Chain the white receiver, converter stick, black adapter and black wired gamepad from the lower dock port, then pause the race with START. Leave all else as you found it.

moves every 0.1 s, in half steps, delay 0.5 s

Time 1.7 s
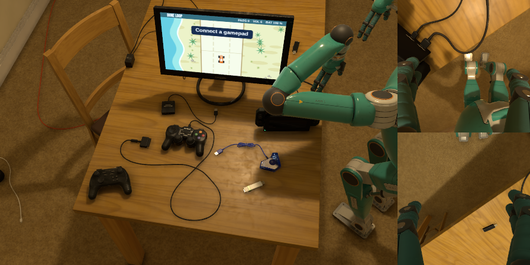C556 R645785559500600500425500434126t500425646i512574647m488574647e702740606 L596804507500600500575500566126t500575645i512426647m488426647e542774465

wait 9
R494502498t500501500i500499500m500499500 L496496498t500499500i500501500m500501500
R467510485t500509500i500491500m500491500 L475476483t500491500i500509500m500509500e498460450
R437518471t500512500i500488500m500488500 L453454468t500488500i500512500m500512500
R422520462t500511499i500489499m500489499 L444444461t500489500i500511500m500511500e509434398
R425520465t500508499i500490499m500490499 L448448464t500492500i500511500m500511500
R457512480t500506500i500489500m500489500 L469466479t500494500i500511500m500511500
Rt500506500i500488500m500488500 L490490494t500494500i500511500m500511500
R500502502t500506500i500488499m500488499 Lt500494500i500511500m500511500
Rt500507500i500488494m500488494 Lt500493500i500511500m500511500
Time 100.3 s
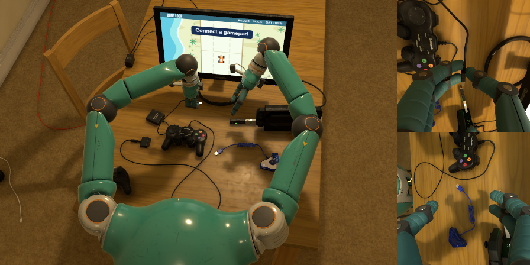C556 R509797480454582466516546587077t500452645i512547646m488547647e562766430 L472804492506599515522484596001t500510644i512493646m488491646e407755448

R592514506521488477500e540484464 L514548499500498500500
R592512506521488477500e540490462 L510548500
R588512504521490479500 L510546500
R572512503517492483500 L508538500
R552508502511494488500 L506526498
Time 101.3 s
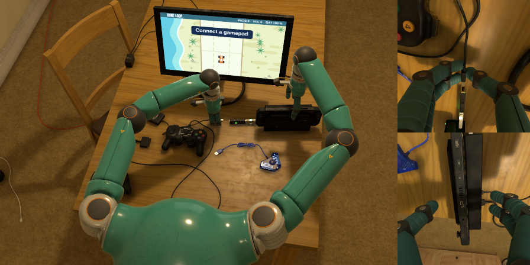C556 R563805484497600497504503600077t500452645i512547646m488547647e583762414 L491830489509600500501500600001t500510644i512493646m488491646e425770448

R500520504t500506500i500496500m500496500
R500540506500502500500t500502500i500498500m500498500
R500546504i500499500m500499500
R500542502
R500538500
R500534500
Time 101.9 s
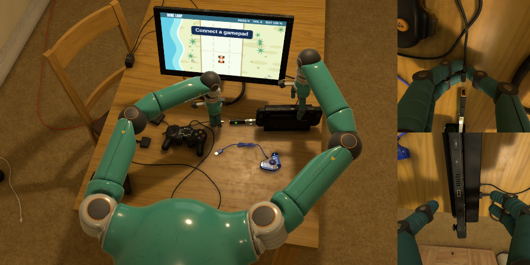C556 R566806484500600500502500600076t500453645i512546646m488546646e584762413 L492832489509600500501500600001t500510644i512493646m488491646e425771448

R500520500
hold
hold
Rt500503495i500495494m500496494
Rt500505493i500495493m500495493
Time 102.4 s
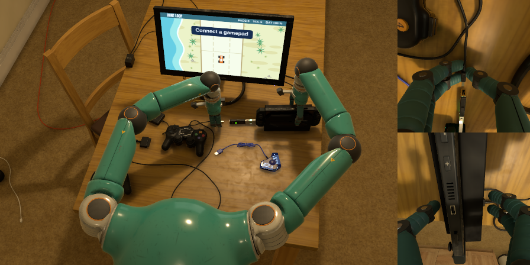C556 R566818485500600500503500600072t500455645i512544646m488544646e585767413 L492831489509600500501500600001t500510644i512493646m488491646e425771448

Rt500505493i500496493m500495493
Rt500504494i500496493m500496493
Rt500503495i500495493m500496493
Ri500495493m500496493
Rt500502497i500496495m500495495
Rt500500501i500496498m500495498
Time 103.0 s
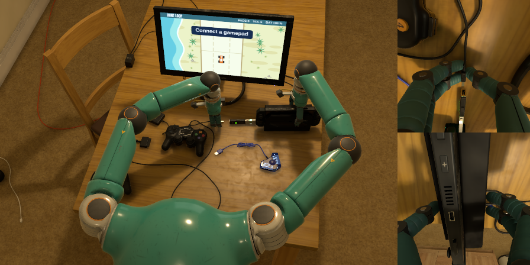C556 R566819485500600500503500600064t500458641i512539642m488540642e585768412 L492831489509600500501500600001t500510644i512493646m488491646e425771448

Rt500498504i500500499m500499500
Rt500505501i500497499m500497499
Rt500512498i500493498m500493498
Rt500516496i500490498m500490497
Rt500514496i500490497
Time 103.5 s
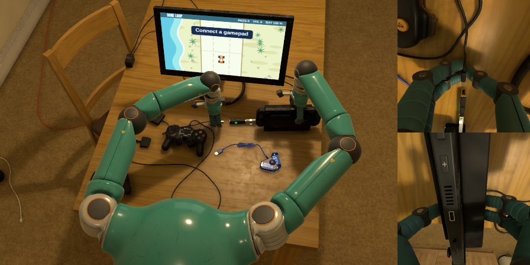C556 R566819485500600500503500600052t500463634i512533632m488533631e585768412 L492831489509600500501500600001t500510644i512493646m488491646e425771448

R500502500t500514492i500488496m500488496
R500504500t500514492
R500504500
hold
hold
L510504502500502498500
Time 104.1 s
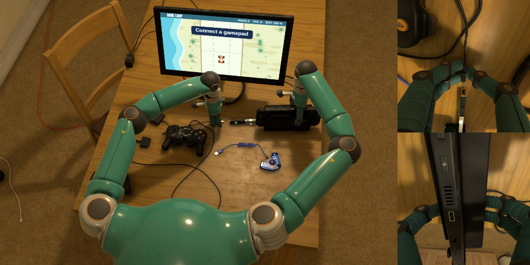C556 R566820485500600500503500600049t500465636i512531631m488531631e585768412 L492831489509600500501500600001t500510644i512493646m488491646e425771448

L520508505500502494500
L520506505
L514502501
L508500500
hold
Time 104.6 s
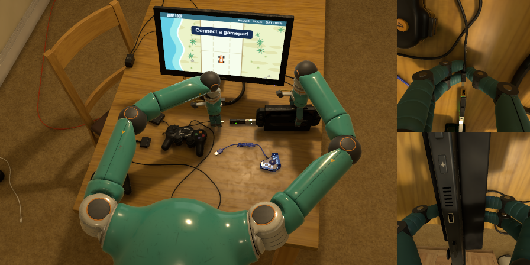C556 R566820485500600501503499600048t500465634i512530630m488530630e585768412 L492831489509600500501500600001t500510644i512493646m488491646e425771448

hold
hold
L504498498498502498500
L506500498
L506500498
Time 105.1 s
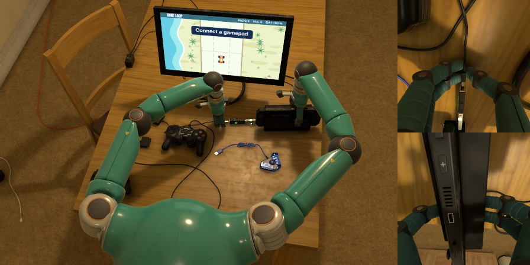C556 R566820485500600501503499600048t500465634i512530630m488530630e585768412 L496833490511599500502500600001t500510644i512493646m488491646e429772447

L506500498
L506500500
L506500500
hold
Lt500478488i500517492m500519491
Lt500476486i500519490m500521489
